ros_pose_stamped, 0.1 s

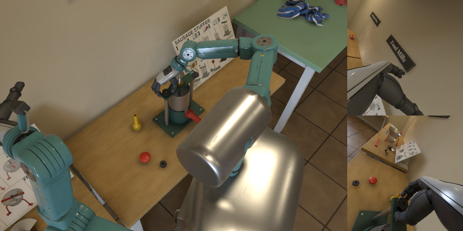R 405 -412 1028, -2 1 -100, 78 63 -1, 42, tips 15 18 124, 24 75 125, 6 75 125. L 541 132 1561, 64 -76 -11, -75 -65 14, 96, tips 15 12 123, 21 -106 124, 4 -106 125. Base. Camera 44 336 2048, 23 -52 -82, -92 -40 0
right_pose: {position: {x: 0.4054, y: -0.4124, z: 1.0284}, orientation: {x: -0.433, y: -0.901, z: 0.001, w: 0.011}}
right_gripper: {position: 0.0421}
right_thumb: {thumb_x: 0.0148, thumb_y: 0.0179, thumb_z: 0.1240}
right_index: {index_x: 0.0242, index_y: 0.0748, index_z: 0.1252}
right_middle: {middle_x: 0.0061, middle_y: 0.0751, middle_z: 0.1251}
left_pose: {position: {x: 0.5407, y: 0.1315, z: 1.5607}, orientation: {x: 0.696, y: -0.266, z: 0.584, w: 0.323}}
left_gripper: {position: 0.0960}
left_thumb: {thumb_x: 0.0151, thumb_y: 0.0119, thumb_z: 0.1231}
left_index: {index_x: 0.0212, index_y: -0.1056, index_z: 0.1243}
left_middle: {middle_x: 0.0041, middle_y: -0.1062, middle_z: 0.1253}
base: {forward: 0.0000, left: 0.0000, turn_left: 0.000}

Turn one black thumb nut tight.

right_pose: {position: {x: 0.4052, y: -0.4122, z: 1.0281}, orientation: {x: -0.433, y: -0.901, z: 0.001, w: 0.011}}
right_gripper: {position: 0.0378}
right_thumb: {thumb_x: 0.0148, thumb_y: 0.0214, thumb_z: 0.1239}
right_index: {index_x: 0.0242, index_y: 0.0713, index_z: 0.1252}
right_middle: {middle_x: 0.0061, middle_y: 0.0716, middle_z: 0.1251}
base: {forward: 0.0001, left: 0.0000, turn_left: 0.000}
